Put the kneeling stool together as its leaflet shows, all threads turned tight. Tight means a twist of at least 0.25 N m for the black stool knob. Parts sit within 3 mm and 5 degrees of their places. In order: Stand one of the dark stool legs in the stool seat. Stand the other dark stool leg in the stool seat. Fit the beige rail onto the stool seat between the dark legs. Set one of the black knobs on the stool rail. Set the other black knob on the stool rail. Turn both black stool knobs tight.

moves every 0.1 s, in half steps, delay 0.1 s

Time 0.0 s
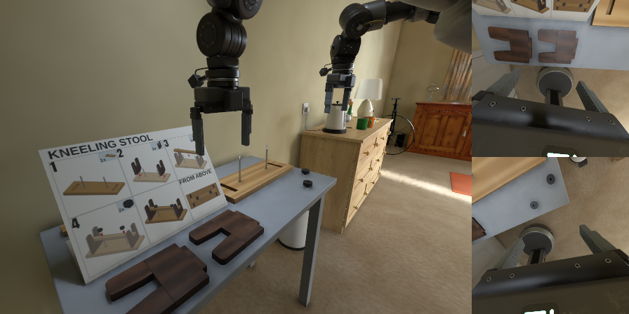C519 R592520449500600500579500561110e647440421 L493530361500600500579500561110e473452304

hold
R500494500 L500494500
R500482500e500482500 L500482500e500482500
R500464500e500464500 L500466500e500464500
R501448499e500450500 L501450499e500450500
R501440499e500446497 L501440499e501446499
R500444500e500448497 L501442499e501448499
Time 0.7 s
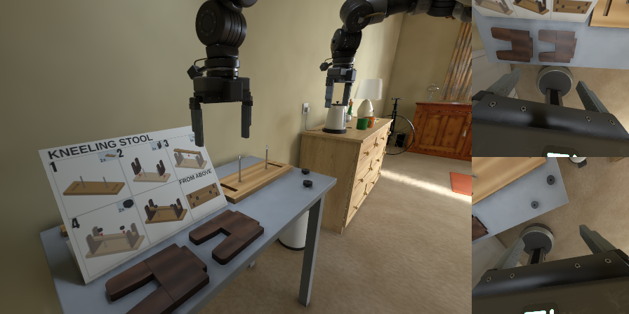C519 R592514449500600500579500561110e646435421 L493524361500600500579500561110e473446304

R500450500e499452499 L500450500e500452500
R500456500e500456500 L500456500e500454500
R499458499e500456500 L500458500e500456500
R500460500e500458503 L500460500e499458501
R501470499e502464504 L500472500e496466502
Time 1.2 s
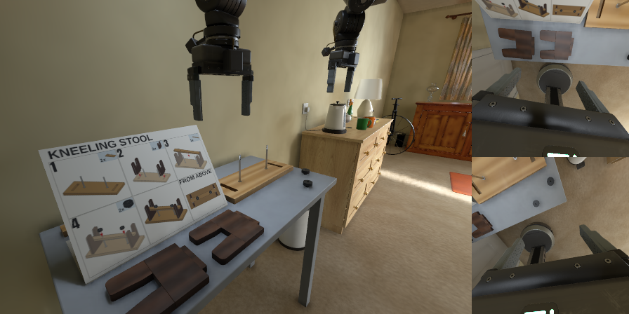C519 R592502449500600500579500561110e646423420 L493512361500600500579500561110e473434304

R500486500 L500486500
hold
hold
hold
hold
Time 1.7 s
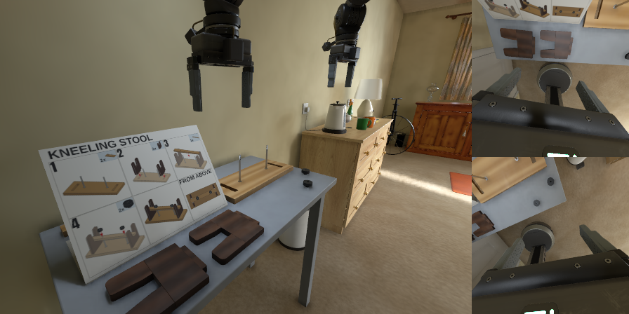C519 R592498449500600500579500561110e646418421 L493508361500600500579500561110e473430304

hold
B505500497
B515500492
B529500484
B542499476
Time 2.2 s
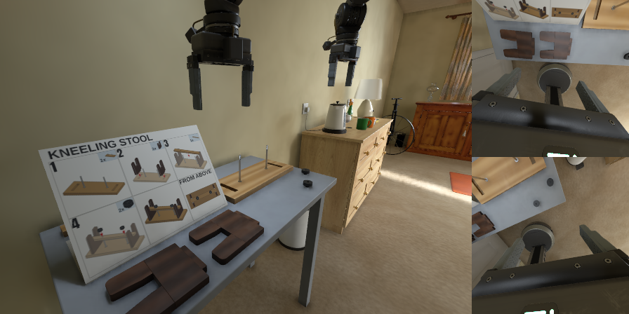C519 R592497450500600500579500561110e646418423 L493508363500600500579500561110e471429307

R496506510 B553499470
R499506510 B559498468
B562498467
B562498466
B557498470
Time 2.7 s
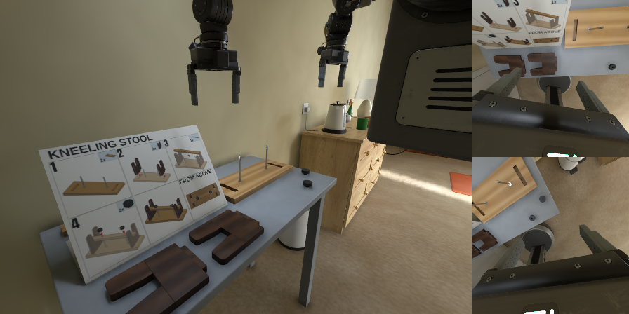C519 R594498475500600500585500552110e645418440 L485508398500600500585500552110e459429344

B550499472
B539499479
B527499486
R500496493 B512500493
hold
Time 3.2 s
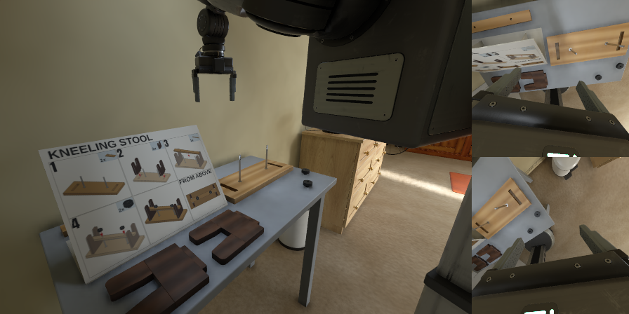C519 R597499496500600499590500544110e645418455 L482509429500600499590500544110e451429376

hold
hold
hold
hold
R501502503
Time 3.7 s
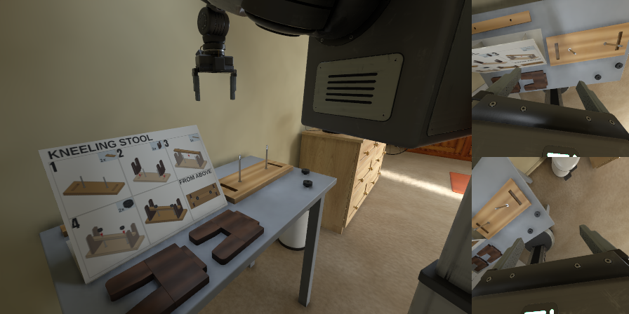C519 R597498494500600500590500544110e645418456 L482508428500600500590500544110e451429377

hold
hold
hold
hold
L497506501501510498460e499494494
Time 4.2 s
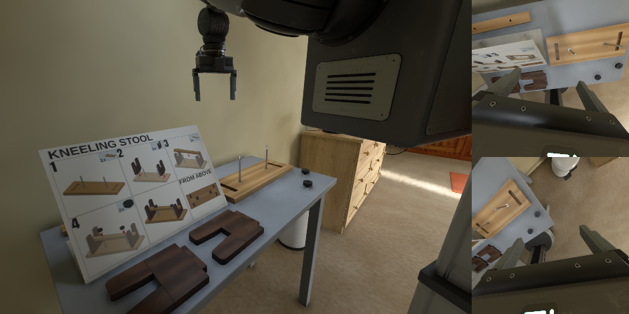C519 R597498494500600500590500544110e645418456 L482508428500600500590500544110e451429377

L497514498504522498460
L494526491507546497460
L491540485509568496472
L488552478512588496500e461528469
L487560475515598495500e454532460
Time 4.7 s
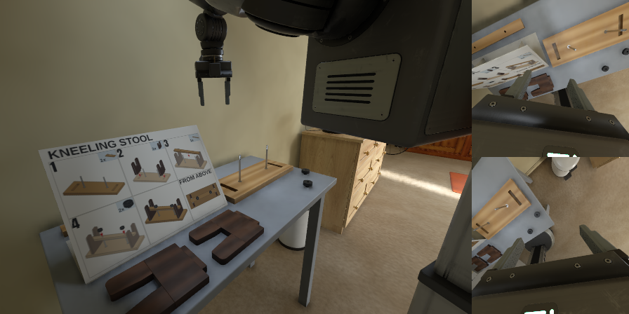C519 R597498495500600500590500544110e645418456 L481513427502600503598497518065e447431374

L487562471518604497500e454536457
L489560468520604498500e453542454
L492558464522602502500e457544455
L494560461522602502500e458542450
L495558459525600506500
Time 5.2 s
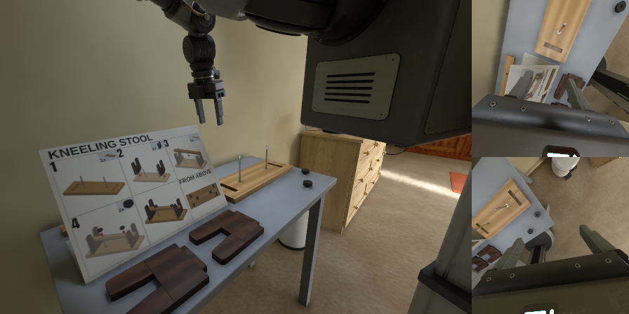C519 R597498495500600500590500544110e645418456 L478528420511599513578499437065e436440364

L494558456526600507500
L495556455527598510500
L496556453529596511500
L497556451529594513500e472546443
L497556451531594514500e472544435
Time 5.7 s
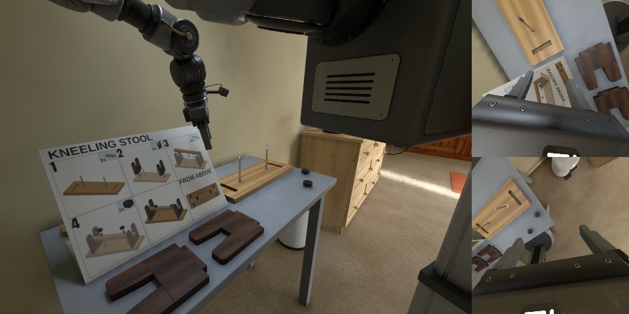C519 R597498495500600500590500544110e645418456 L477542410519596521506521402065e427452351

L499554452533592516500
L500554451533590516500
L501552449533586518500
L499550448535586519500
L501550449536584522500e491540431
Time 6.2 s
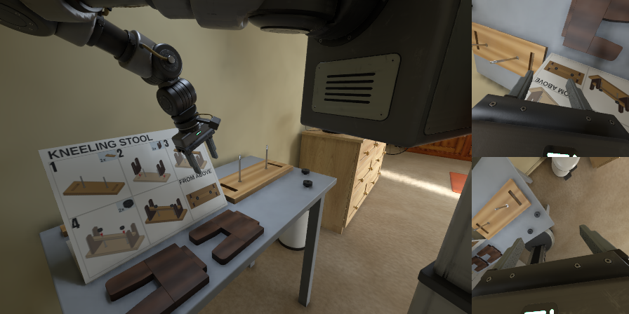C519 R597498495500600500590500544110e645418456 L477555397526592529436539434065e422464335

L501550449536582522500e495540431
L504550448536580522500e498544428
L504550448537578523500e502544428
L505550447539578524500e504542425
L505548447540578527500e506536429
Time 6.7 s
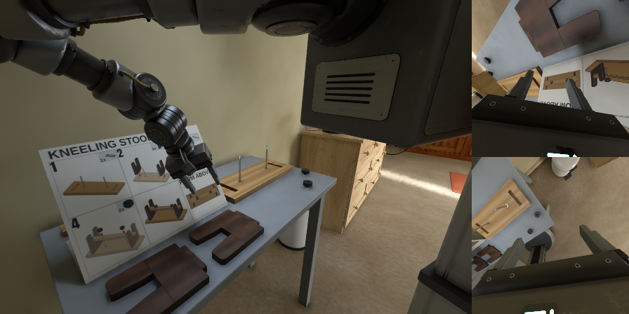C519 R597498495500600500590500544110e645418456 L478568385532587536406534503065e421475318

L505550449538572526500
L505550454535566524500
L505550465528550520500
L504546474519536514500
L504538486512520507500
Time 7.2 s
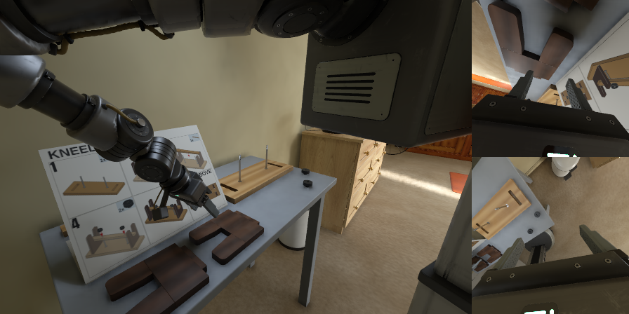C519 R597498495500600500590500544110e645418456 L479580373537583542420506560065e422482306

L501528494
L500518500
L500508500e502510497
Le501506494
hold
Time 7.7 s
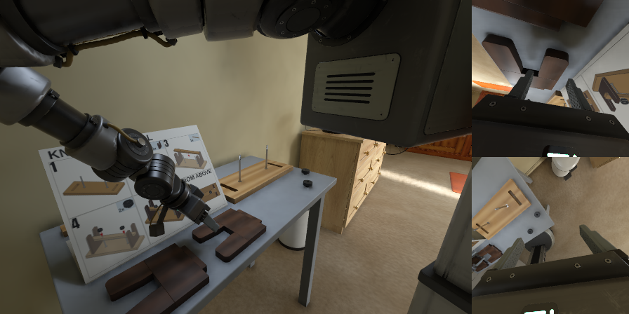C519 R597498495500600500590500544110e645418456 L479586372538582543426500567065e423486306

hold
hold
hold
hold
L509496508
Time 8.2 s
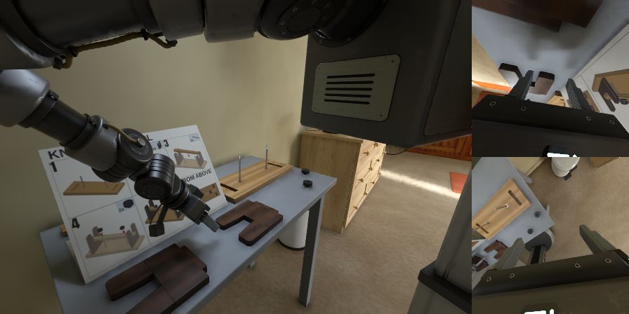C519 R597498495500600500590500544110e645418456 L479586372538582543426500567065e423486306

L519492519
L536492534
L546496543
L545502542
L534506533
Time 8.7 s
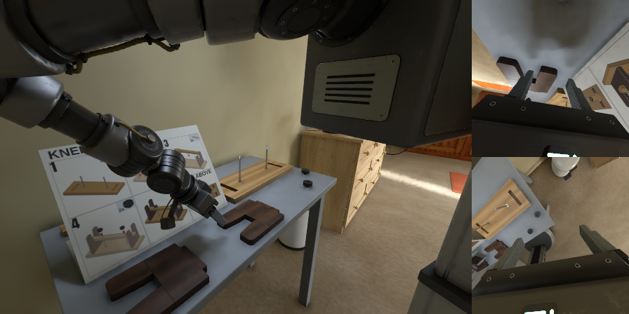C519 R597498495500600500590500544110e645418456 L485585377538582543426500567065e423489312

L520506517
L509502505500498500500
L502500501
hold
hold
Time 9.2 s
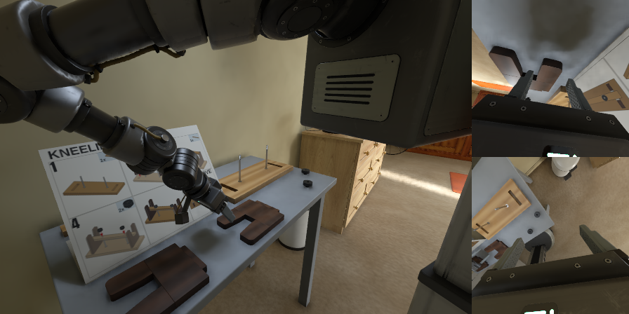C519 R597498495500600500590500544110e645418456 L489586381538582543425500566065e424492318

L509500505
L516500512
L526500523499502502500
L530500528
L528508527500502500500
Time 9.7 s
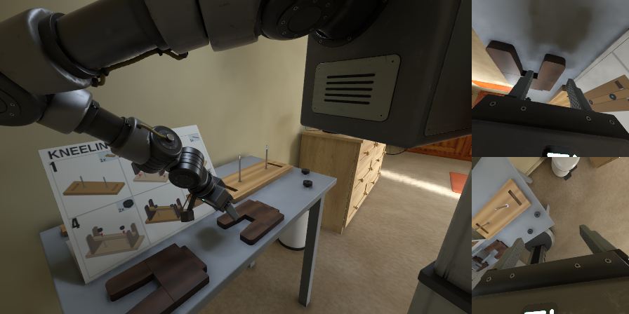C519 R597498495500600500590500544110e645418456 L493586385538582542426500567065e424494321

L521518520
L513526513
L509528508
L504524505
L502518504
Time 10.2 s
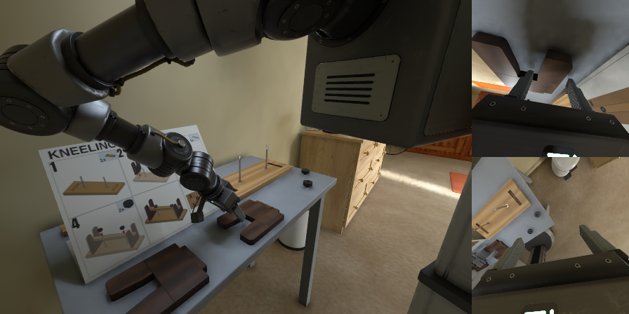C519 R597498495500600500590500544110e645418456 L497591389538582542426500567065e426499329

hold
L503504499
hold
L500500500500500500460
L500500500500500500460
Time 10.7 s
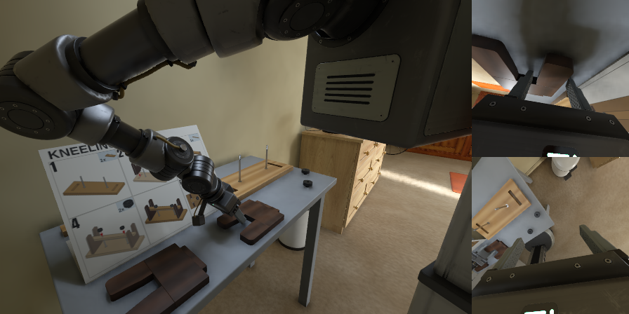C519 R597498495500600500590500544110e645418456 L497593389538582542426500567065e427501329

L500500500500500500460
L500500500500500500460
L500500500500500500490
L500500500500500500490
L500496500500500500490
L500488500
L500474500
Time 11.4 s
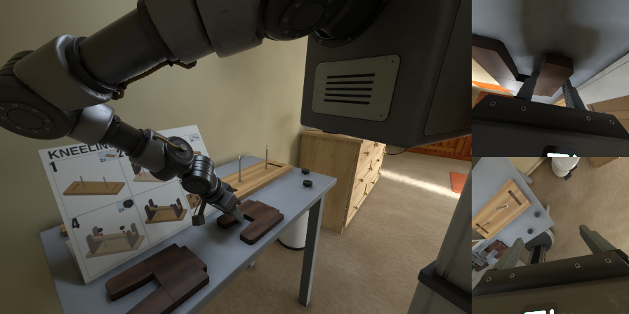C519 R597498495500600500590500544110e645418456 L497593389538582542426500567049e427500329

L500460500e490470501
L500456500e490468501
L500464500e493474500
L501478498e497486498
Le500494500
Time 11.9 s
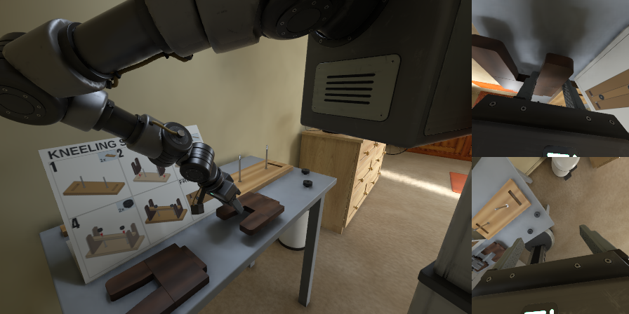C519 R597498495500600500590500544110e645418456 L497585389538582542426499567049e425495329

hold
L502498501
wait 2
L500498500
L502494504498498496500
L505488510497494493500
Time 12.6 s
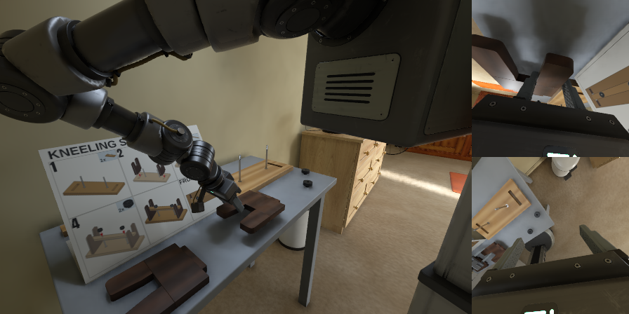C519 R597498495500600500590500544110e645418456 L497584389538582542426500567049e425494330

L512476526494488487500
L522462544489478479500
L532446562484468473500
L541436575480462469500
L546432582478458467500
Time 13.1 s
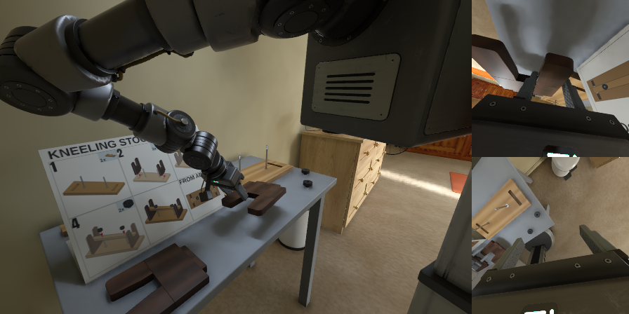C519 R597498495500600500590500544110e645418456 L501577397542580542418514556049e425492336

L548428586477456465500
L550430587474456465500
L551432585474456465500
L552432586473454464500
L553436585473454464500e536470579
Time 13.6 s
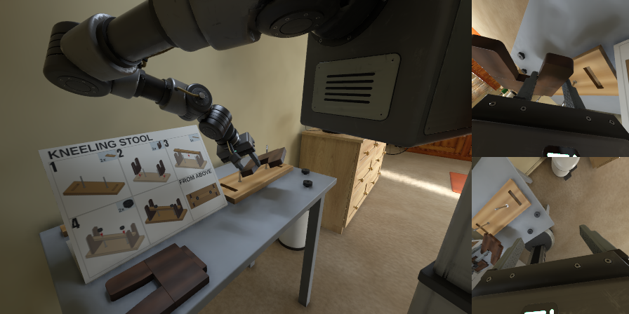C519 R597498495500600500590500544110e645418456 L513561418549576542413546518049e430486356

L554438588470452465500e540472579
L554440588470452465500e544472577
L555444586467452466500e547482572
L557446587465452465500e551486569
L558450588465450465500e557492568
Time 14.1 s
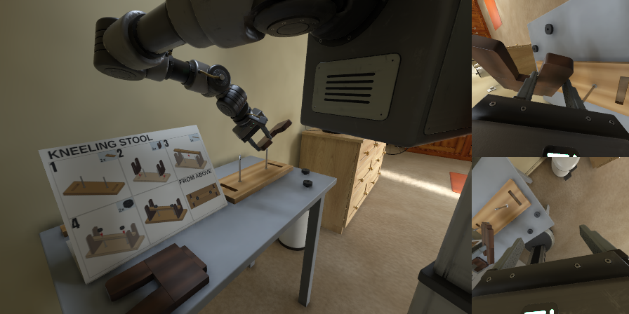C519 R597498495500600500590500544110e645418456 L526546439553573544432567471049e439479375

L557454590464448463500e561490568
L557460590464446463500e565494566
L556466591461444464500e568504561
L556474589461442464500e571514556
L557486587458440462500e578518556
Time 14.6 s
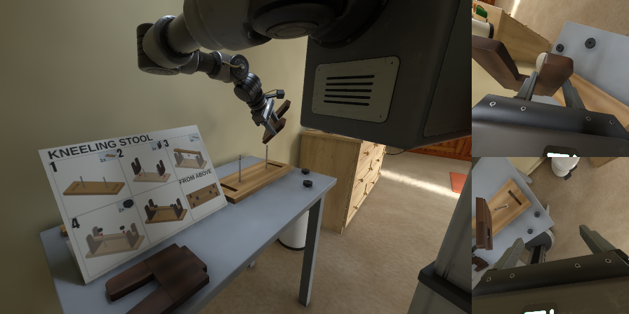C519 R597498495500600500590500544110e645418456 L540536461555571544475564427049e454477391

L552500584458438462500
L548514579458438465500
L542532573458438465500
L535550564459438468500
L526566554461440471500
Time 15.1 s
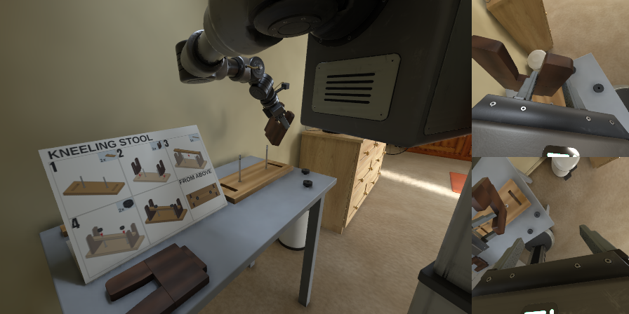C519 R597498495500600500590500544110e645418456 L553537481554571545534531411049e474483403

L518576539467446477500
L511574528474454481500
L504564517482466487500
L499546509489478491500
L498526503493488496500
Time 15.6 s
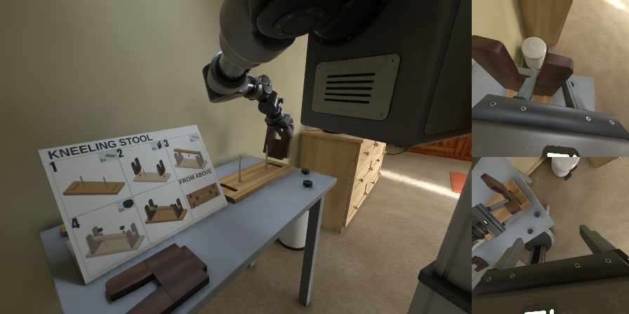C519 R597498495500600500590500544110e645418456 L558554491549574547571498430049e490495406

L499512502
L500504500500498500500
L498502499
hold
hold
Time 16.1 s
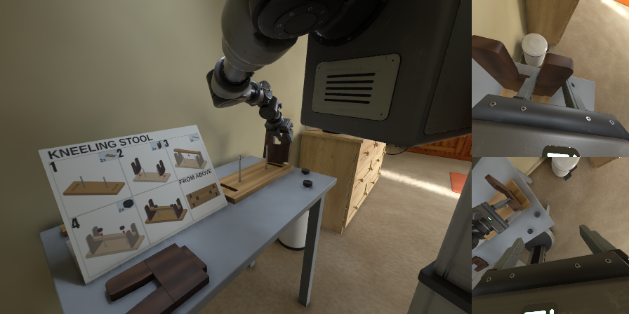C519 R597498495500600500590500544110e645418456 L557558491548574548575494434049e492498406

hold
L497502498503500502500
L496508495505498503500
L498512496
L498512499
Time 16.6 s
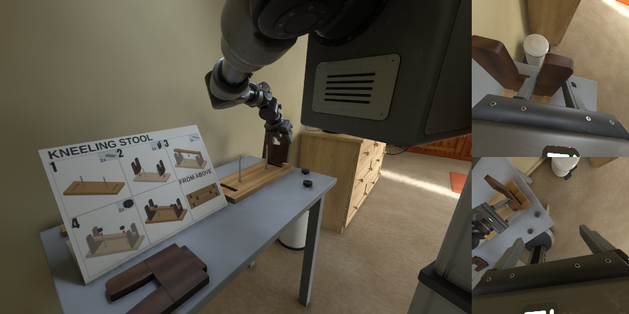C519 R597498495500600500590500544110e645418456 L557559491546574549576496435049e491499405

L500506504
L499502506
L500498507503500499500
L497500505504500498500
L493502496510500495500
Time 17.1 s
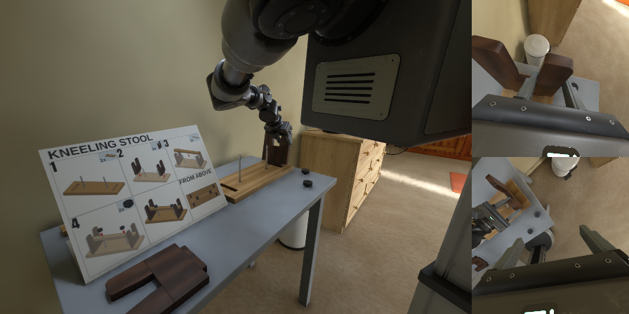C519 R597498495500600500590500544110e645418456 L557561492547573550576496435049e492500405

L488504485516500493500
L487508480520502491500
L487506480518502490500e453536466
L488508481518500490500e459534468
L492508483516500493500
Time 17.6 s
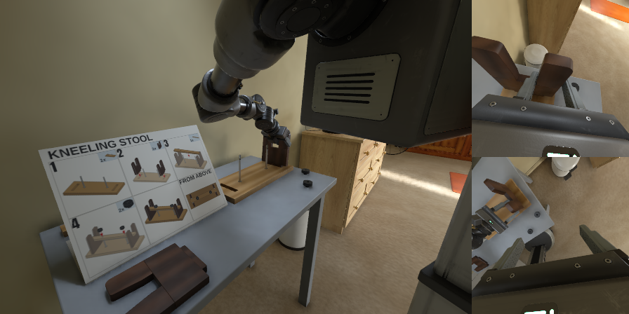C519 R597498495500600500590500544110e645418456 L554562489552563558575499434049e483507399

L494512487510500495500
L497510493
L499506497
hold
hold
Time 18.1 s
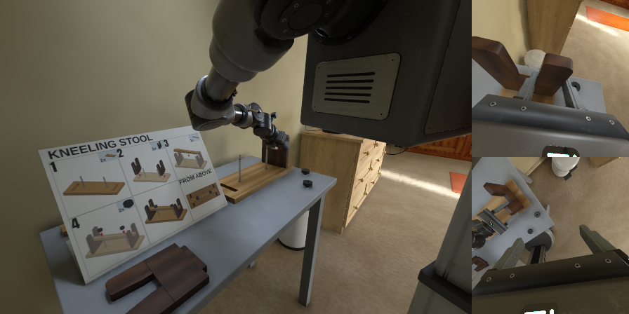C519 R597498495500600500590500544110e645418456 L553564487554557562575501434049e479512394

L500502500498500499515
hold
hold
hold
hold
hold
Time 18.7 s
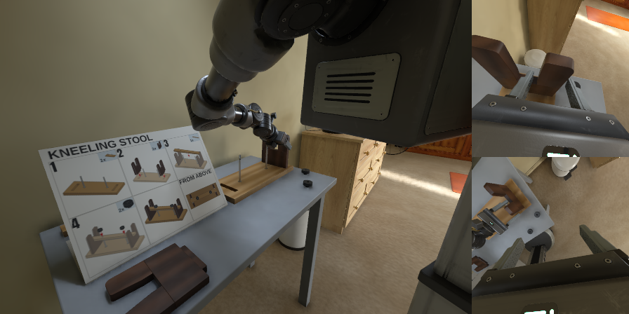C519 R597498495500600500590500544110e645418456 L553564487554558561575500434064e479512394

L498498496
L495494492
L486486484
L478478475501500503500
L466472460505506508503
L459472444512514515500
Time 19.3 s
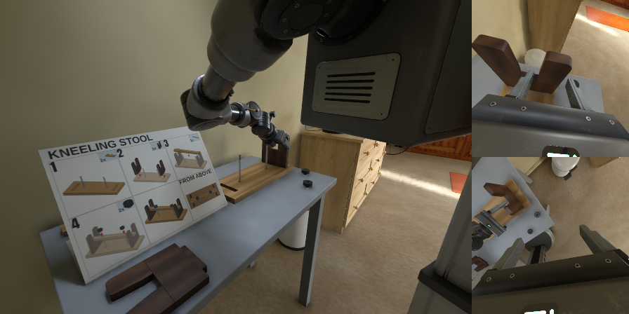C519 R597498495500600500590500544110e645418456 L551562484554558561575501434064e475511393

L451478427519522526500
L444486411526532535500
L439494401530538542500e411468443
L435500396534542544500e412466436
L434504393534542544500
